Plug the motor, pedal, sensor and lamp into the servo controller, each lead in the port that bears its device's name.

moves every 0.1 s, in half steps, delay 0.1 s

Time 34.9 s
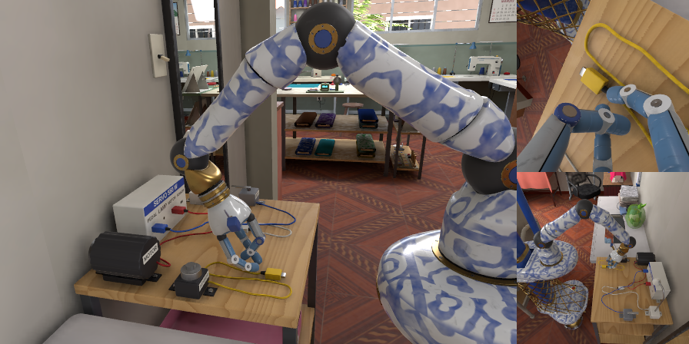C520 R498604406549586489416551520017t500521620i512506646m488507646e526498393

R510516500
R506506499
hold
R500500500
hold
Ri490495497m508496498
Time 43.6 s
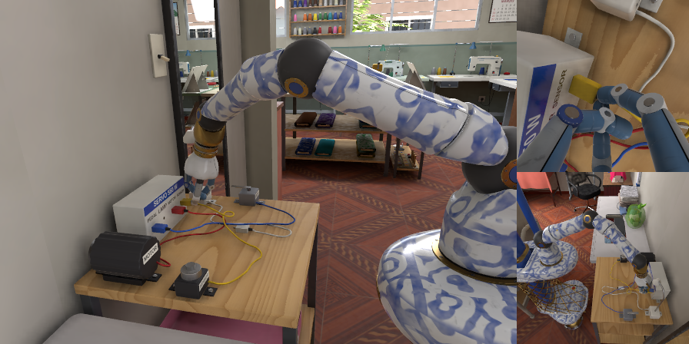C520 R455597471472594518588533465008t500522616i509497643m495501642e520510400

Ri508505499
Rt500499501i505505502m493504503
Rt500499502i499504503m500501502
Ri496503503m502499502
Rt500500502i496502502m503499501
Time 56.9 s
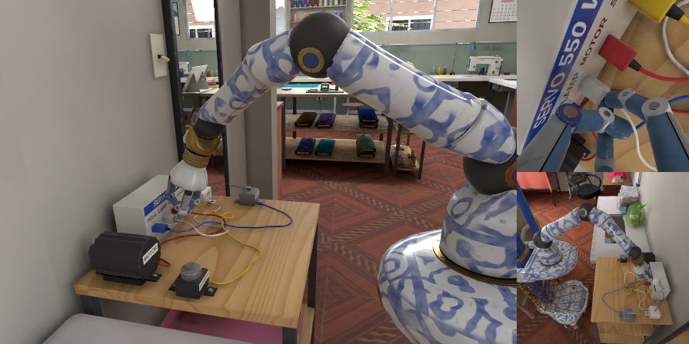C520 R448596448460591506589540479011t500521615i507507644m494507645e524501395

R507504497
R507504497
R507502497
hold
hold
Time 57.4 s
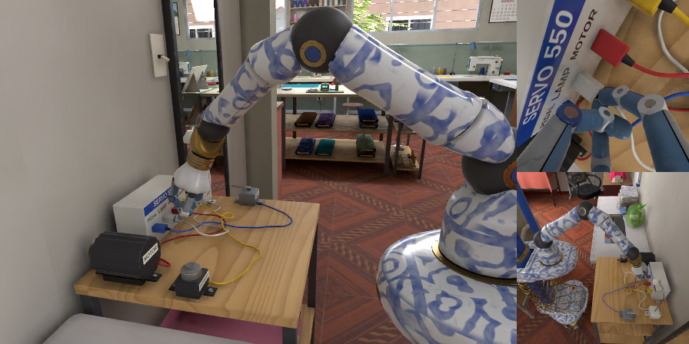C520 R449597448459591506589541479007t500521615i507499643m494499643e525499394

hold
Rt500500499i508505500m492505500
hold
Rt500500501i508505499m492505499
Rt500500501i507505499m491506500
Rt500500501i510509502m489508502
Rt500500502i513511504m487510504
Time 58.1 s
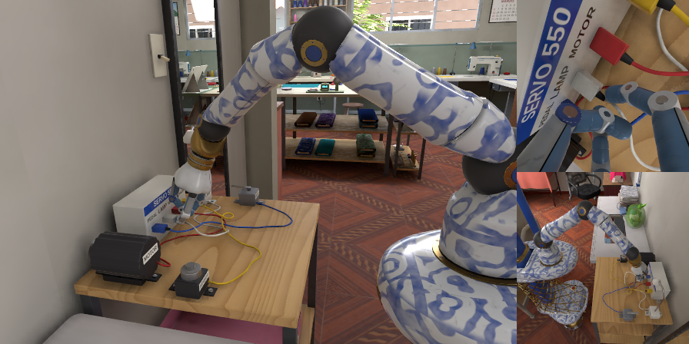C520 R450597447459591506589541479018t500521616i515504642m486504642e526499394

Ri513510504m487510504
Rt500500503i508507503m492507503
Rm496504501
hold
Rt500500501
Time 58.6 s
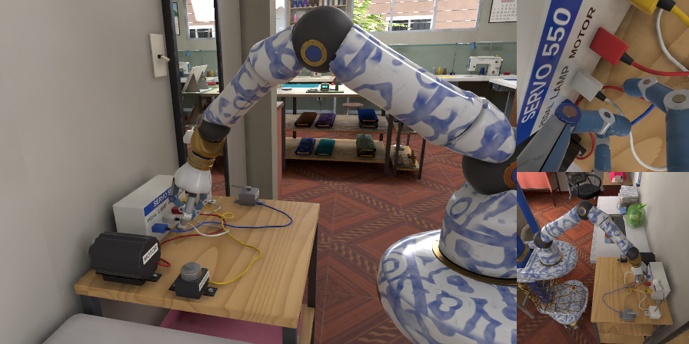C520 R450597447459591506589541479043t500522619i529517646m471516647e526499394

hold
R504498499
R520490496t500500499
R539480490
R564470485500500502500
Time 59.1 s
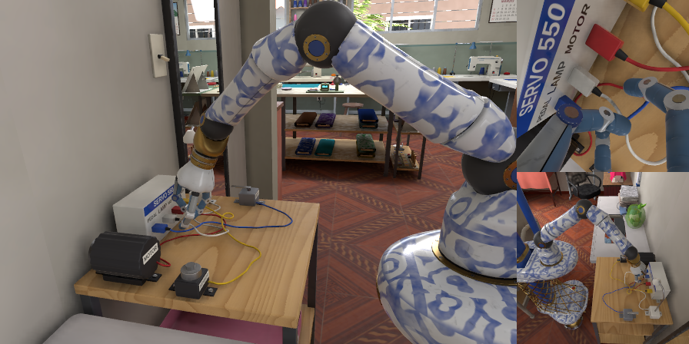C520 R453595447459591506589541479043t500522619i529517647m471517646e527497394

R586464481503502504500
R597456477505502505500t500500501
R597452475505502507500
R590450479503502507500
R580448482503502504500
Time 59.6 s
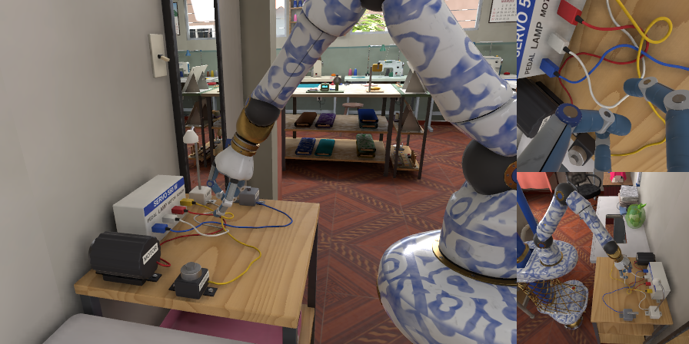C520 R476584441453588511585548479043t500522620i529517647m471517646e546478391

R564452485502500502500t500500499
R549458488t500500498
R535468493t500500499
R522476496
R510488500t500500501
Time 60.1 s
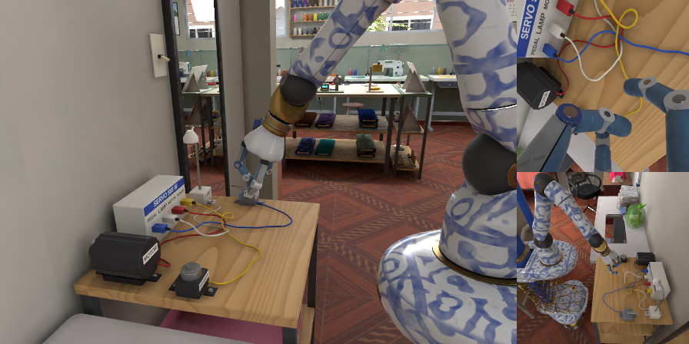C520 R490573437451586512584550480043t500522618i529517647m471517646e565467387

R504496501
hold
R500500500
hold
hold
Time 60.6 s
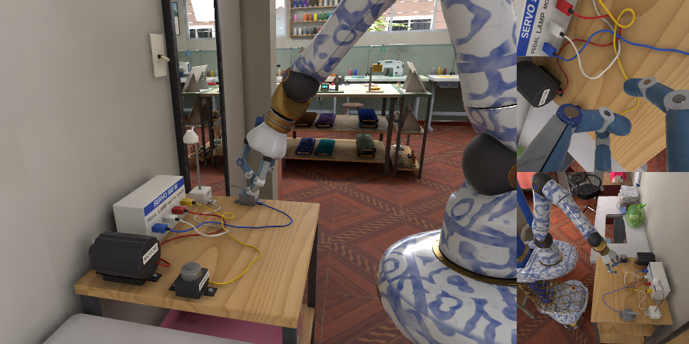C520 R491572437452587512584550480043t500522619i529517647m471517646e567466387

Rt500500499
hold
Rt500499500
Rt500499501
hold
Rt500500501
hold
Rt500501499
hold
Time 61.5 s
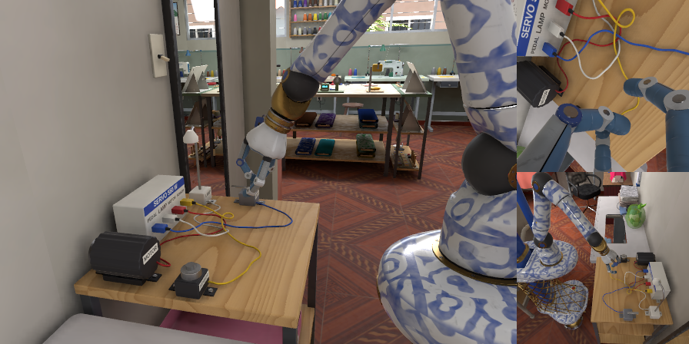C520 R491572437452587512584550480043t500521620i529517647m471517646e567466387

hold
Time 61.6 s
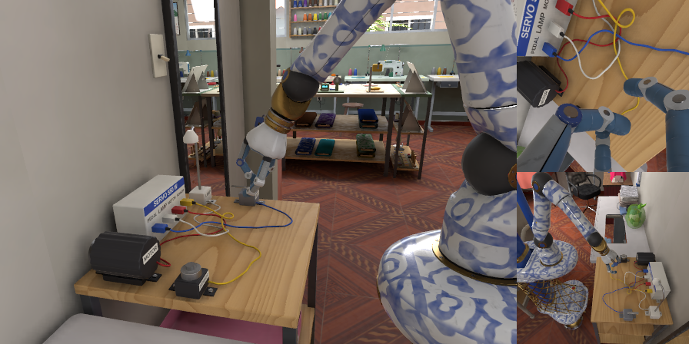C520 R491572437452587512584550480043t500521619i529517647m471517646e567466387

hold
hold
Rt500500498
Rt500500497
hold
hold
hold
Rt500500501
hold
Rt500500502
Rt500500502
Rt500499503
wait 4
Rt500500499
done
